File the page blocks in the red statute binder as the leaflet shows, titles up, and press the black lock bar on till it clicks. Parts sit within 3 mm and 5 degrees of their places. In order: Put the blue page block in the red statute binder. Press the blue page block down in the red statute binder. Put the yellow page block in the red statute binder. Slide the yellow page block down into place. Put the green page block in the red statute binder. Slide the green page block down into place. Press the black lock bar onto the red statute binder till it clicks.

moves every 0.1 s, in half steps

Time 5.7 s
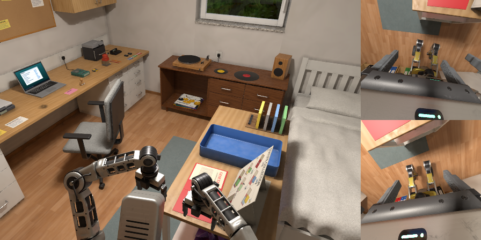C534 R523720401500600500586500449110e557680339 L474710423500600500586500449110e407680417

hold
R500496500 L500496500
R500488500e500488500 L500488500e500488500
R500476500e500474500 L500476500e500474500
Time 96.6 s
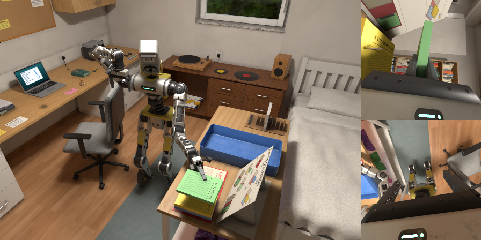C534 R412678603500600500406500533110e366638657 L536744473531504405489401492020e498753594

L481564517484488522500
L488556511489490513500
L492542506494496506500
L497520501
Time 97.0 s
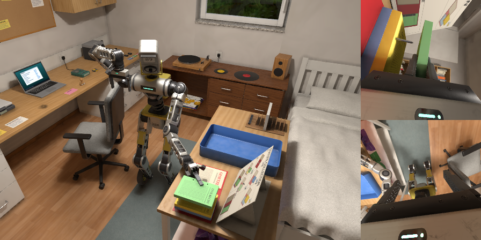C534 R412678603500600500406500533110e366638657 L533757476537501407500400499020e488751595

hold
L502496501
hold
hold
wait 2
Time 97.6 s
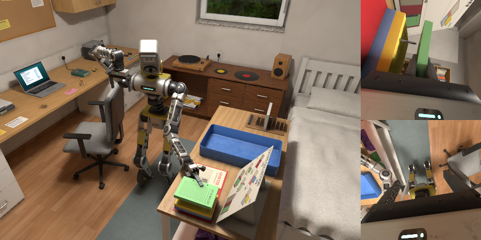C534 R412678603500600500406500533110e366638657 L534758476537501407500400499020e489752595

L501494503
hold
hold
L500498500
hold
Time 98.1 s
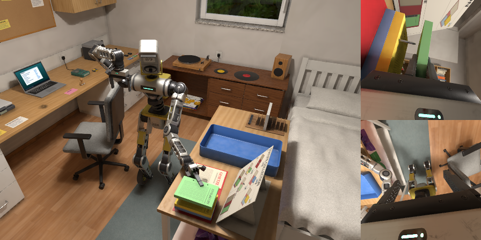C534 R412678603500600500406500533110e366638657 L534758476537501407500400499020e489752595

L500500500497498501500
L501506498
L499510497497498501500
L502514501
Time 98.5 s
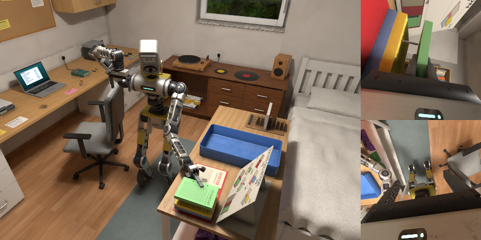C534 R412678603500600500406500533110e366638657 L534760476539500408501400500020e488751594

L498516499
L500520500
L497516501
hold
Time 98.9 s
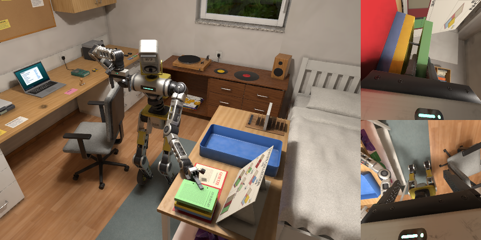C534 R412678603500600500406500533110e366638657 L534764476539500408501400500020e489751594

hold
hold
L500498500500500500512
hold
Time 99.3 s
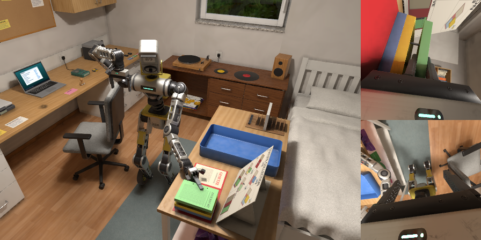C534 R412678603500600500406500533110e366638657 L534764476539501408501400499033e489751594

hold
L497498501
L494498511
L486498529
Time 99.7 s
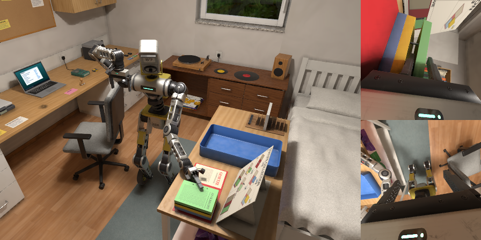C534 R412678603500600500406500533110e366638657 L533764477539501408501400500033e489751594

L479498548
L476498557
L475498559
L476494557
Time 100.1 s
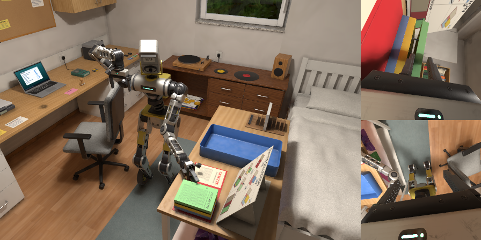C534 R412678603500600500406500533110e366638657 L528763489539501408501400500032e482758606

L481482542
L491464520
L499456502
L505454493
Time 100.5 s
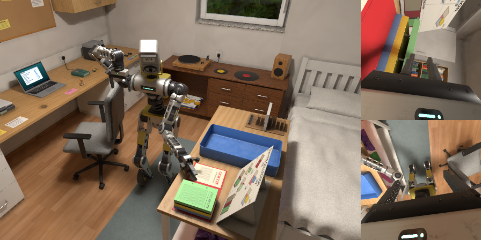C534 R412678603500600500406500533110e366638657 L526756493539500408501400500032e479760611

L508464482
L514480471
L517498463
L514508465
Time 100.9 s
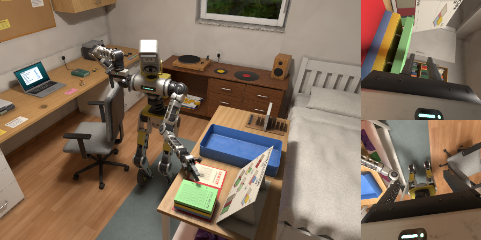C534 R412678603500600500406500533110e366638657 L529752486539500408501400500032e481757605

L511518474
L506528487
L501534496
L500534500
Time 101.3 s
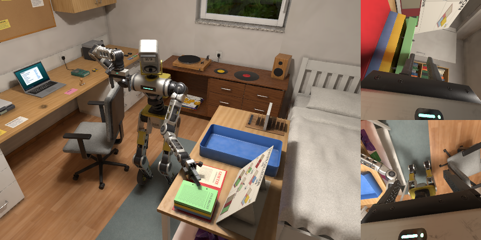C534 R412678603500600500406500533110e366638657 L530758484539500408501400500032e483756602

L500530500
L500512500
hold
hold
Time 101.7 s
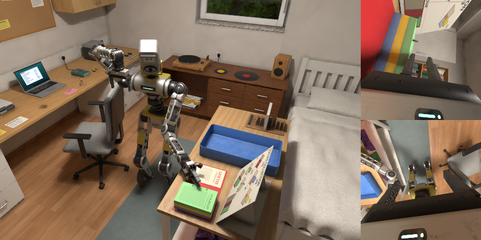C534 R412678603500600500406500533110e366638657 L530759484539499408501400501031e484756602

L493494514
L487476531
L489450549e483522543
L498438556504498501500e488522542
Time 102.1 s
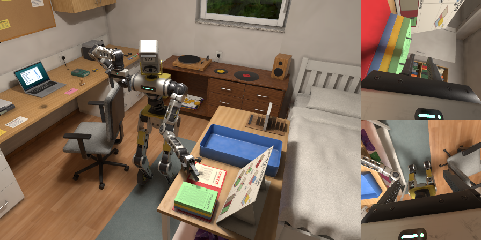C534 R412678603500600500406500533110e366638657 L529752492539501408501400499032e481759608

L519444555514494509500
L541454552522490516500
L555462549528488518500
L562468547530488519500
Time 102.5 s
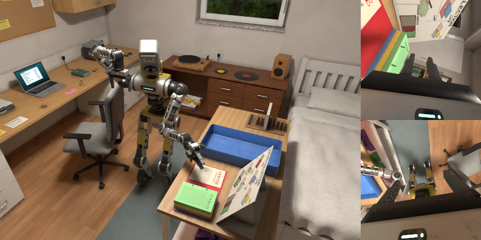C534 R412678603500600500406500533110e366638657 L538743503544521413513402483032e479759609

L570470549530486519500
L577470554530486519500
L581472553529488521500
L585476555529488521500
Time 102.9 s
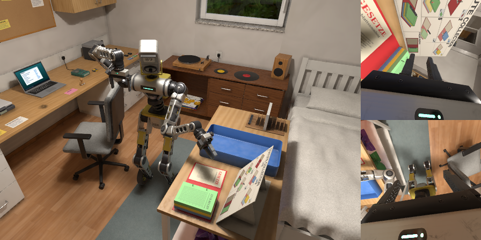C534 R412678603500600500406500533110e366638657 L555736514547546424529411464032e484753598

L589478556530488519500
L589480556528488518500
L589482554528488518500e578456451
L589484554528488518500
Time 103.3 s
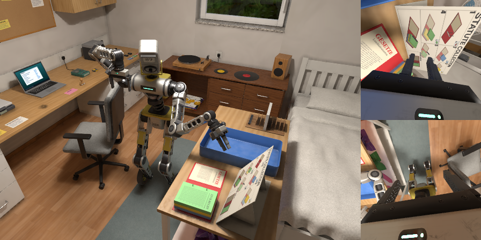C534 R412678603500600500406500533110e366638657 L575732526546566441544425450032e498743585

L590486557528488518500
L589490556528488518500
L589492554528488518500
L587492553530488519500
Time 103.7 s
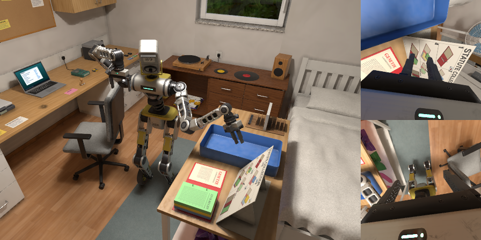C534 R412678603500600500406500533110e366638657 L594730538540583460558444441032e517732579

L584494552530488519500
L577496548528488518500
L572498544526488517500
L566500542523490514500
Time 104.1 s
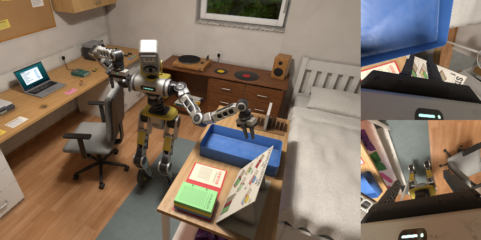C534 R412678603500600500406500533110e366638657 L611729548530594482570466437032e536718580

L554500533514494509500
L541500523
L522500510
L506500502501500498500
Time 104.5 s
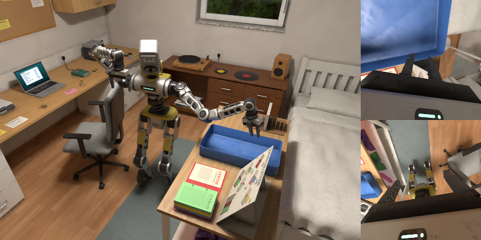C534 R412678603500600500406500533110e366638657 L618729552528595487571470437032e545713584

hold
L500500500500500500500
hold
B500500501
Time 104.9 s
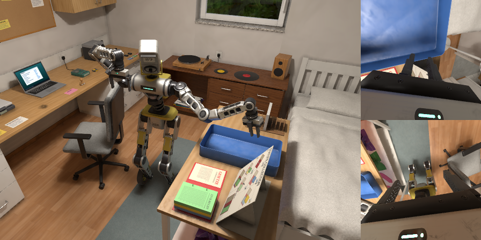C534 R412678603500600500406500533110e366638657 L618729553528595487572471437032e545713584

B497500511
B492500528
L503500503 B487500545
B485499555
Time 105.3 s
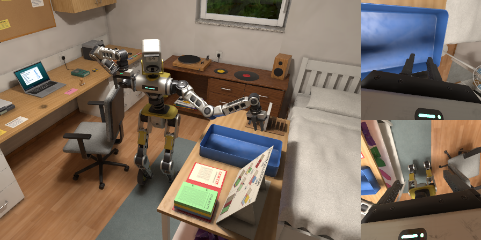C534 R420678603500600500403500524110e368638653 L631729573529595490577471444032e553713594

R502500501 L503500503 B485499555
B487499545
L499500497 B492500527
hold
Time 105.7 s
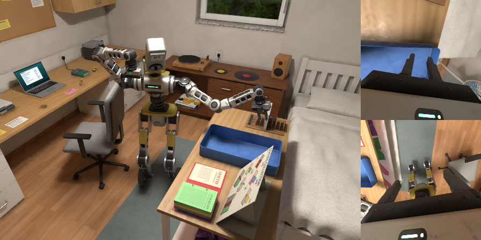C534 R431678604500600500401500513110e374638646 L643729599530595493583470453032e565713613

R497500497 L496500492
hold
hold
hold
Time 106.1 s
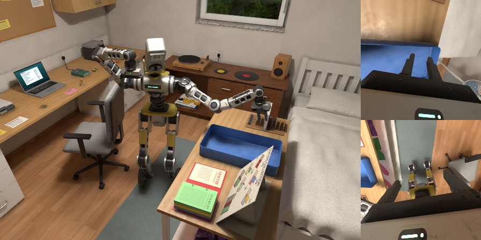C534 R430678604500600500401500513110e374638646 L642729597530595493583471453032e564713612

hold
hold
L500506519
L500514542502500501500
L501520566504498506500
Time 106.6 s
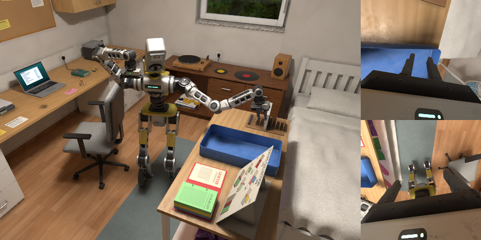C534 R430678604500600500401500513110e374638646 L643731601530595493583471453032e565715613

L500522580507496509500e505510510
L502522594509494510500e504492501
L502522598511494510500e503482499
L503520601511494510500e511474504
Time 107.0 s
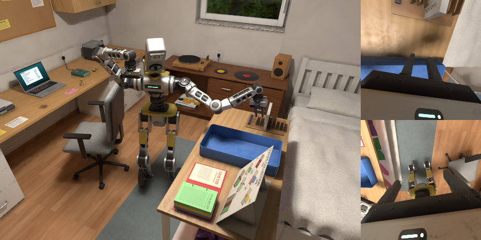C534 R430678604500600500401500513110e374638646 L643736620524597500587479454032e566714614

L505522601511494510500e518486517
L507522602511496510500e527500533
L508522600509496510500
L507526597509494510500
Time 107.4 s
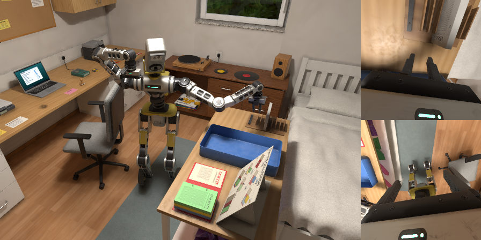C534 R430678604500600500401500513110e374639646 L645741642516598508589489456032e571713620

L507530596509494510500
L509538592510496508500
L508546587510496508500
L509560579506496506500
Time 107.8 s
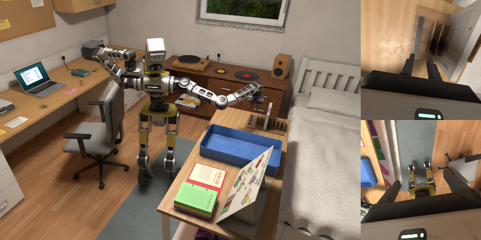C534 R430678604500600500401500513110e374639646 L647749663509598515591498459032e577714629

L509570567505498504500
L506576544
L504574527
L501562511
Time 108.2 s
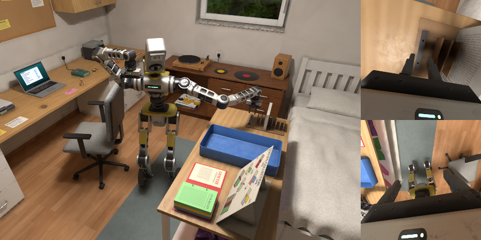C534 R430678604500600500401500513110e374639646 L648765674507598517592500460032e579717634

L501544504
L500524500
hold
hold
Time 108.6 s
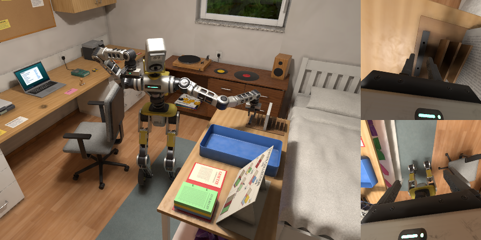C534 R430678604500600500401500513110e374639646 L648771674507598518592500460032e578718635

hold
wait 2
L499502497
hold
L500500500
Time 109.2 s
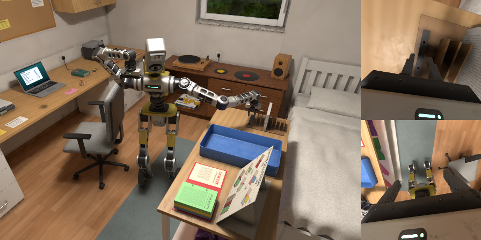C534 R430678604500600500401500513110e374639646 L648771674507598518592500460032e578718634

hold
hold
L500518500
L502536501
L502540501498500499500
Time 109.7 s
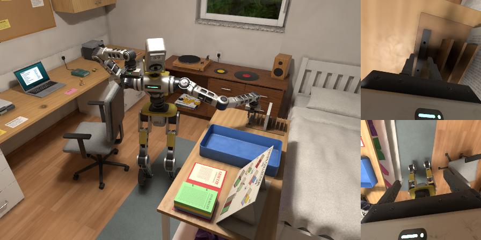C534 R430678604500600500401500513110e374639646 L648776674507598517592500460032e578719635

L502532501
L500520500
hold
hold
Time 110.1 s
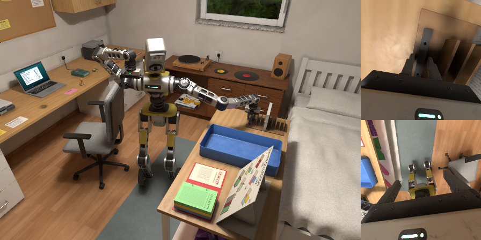C534 R430678604500600500401500513110e374639646 L648780674508598517592500460032e578720636

hold
L500500500500498500468
hold
hold
hold
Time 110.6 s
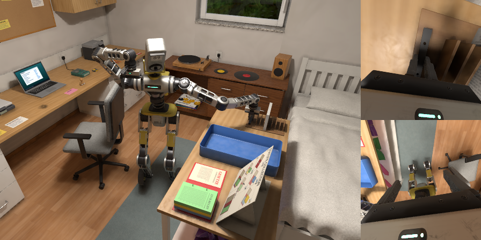C534 R430678604500600500401500513110e374639646 L648780674507598517592500461017e578720636

L500486500
L500464500
L492442499500494500500
L478428497500482500500
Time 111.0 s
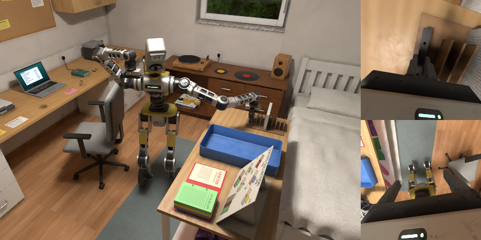C534 R430678604500600500401500513110e374639646 L648772674507598517593500463017e578719634

L462422489500470500500
L446420479501464503500
L435424467501462503500
L431434455499462502500e466490444
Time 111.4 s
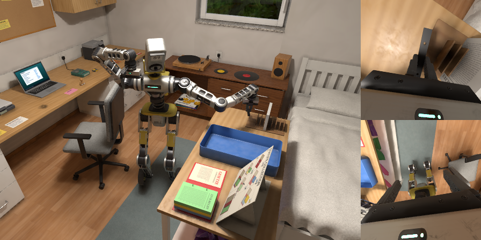C534 R430678604500600500401500513110e374639646 L637755670503598519599500486017e574718626

L435448448499464502500e464474439
L446462449501466503500e466464444
L459476458501470503500e471468456
L474488472499476502500e480474472
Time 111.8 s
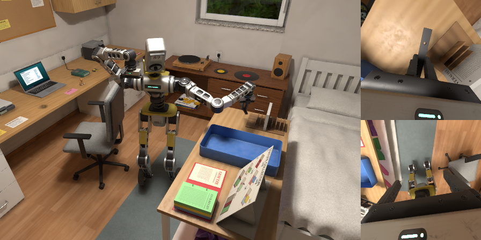C534 R430678603500600500401500513110e374638646 L625746659498598519599500512017e566712614

L488496485500486500500e490486486
L496498494
L499500497
hold
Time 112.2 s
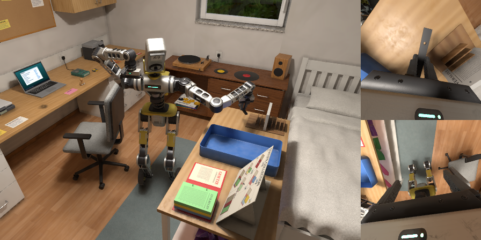C534 R430678604500600500401500513110e374639646 L623746657496598519598500518017e565710612

hold
hold
hold
B505500498
B515500496
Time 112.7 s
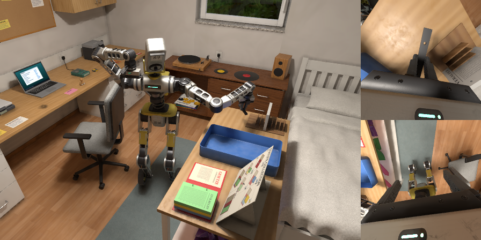C534 R430678603500600500401500513110e374638646 L623746656496598519598500517017e565710611

B525500493
B535500490
B544499488
B551499486
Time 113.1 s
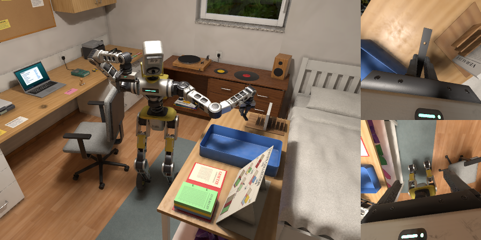C534 R425678587500600500401500516110e371638634 L620746634497598519599500514017e560710594

B557499484
B562499482
B565499481
B567499481
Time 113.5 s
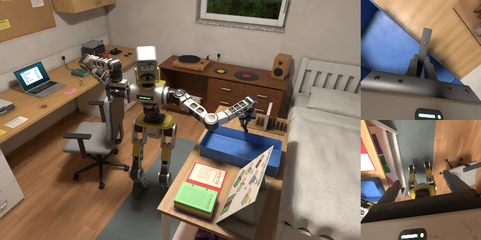C534 R415678562500600500402500522110e364638612 L612746598498598519600500509017e551710563

B568499481
B566499481
B563499482
B558499484
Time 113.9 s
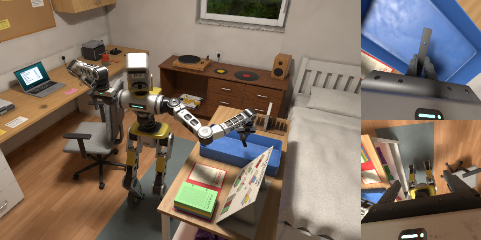C534 R404678536500600500404500527110e355639589 L603746561499598519600500503017e540710529

B552499485
B545499487
B537500489
B527500492
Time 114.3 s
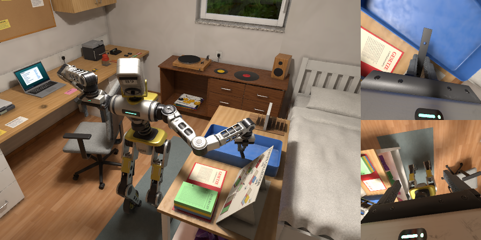C534 R395678520500600500405500531110e349639573 L595746537500598520600500499017e530710505

B517500495
B507500498
hold
hold
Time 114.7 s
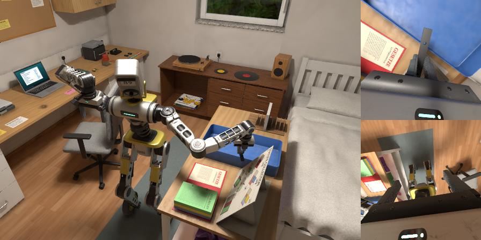C534 R394678518500600500405500531110e347639570 L594746534500598519600500499017e528710500

L490498492500492500500e492490493 B501500500
L478494484500482500500e480480485
L465492473500474500500e468474476
L452490467500468500500e455468470
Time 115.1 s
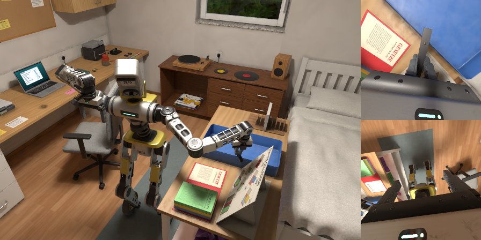C534 R394678517500600500405500531110e347638570 L588745529497598519599500514017e524706497

L441488456500464500500e445468468
L430486446500464500500e433466466
L422490439500462500500e423466467
L417490435500462500500e414468473
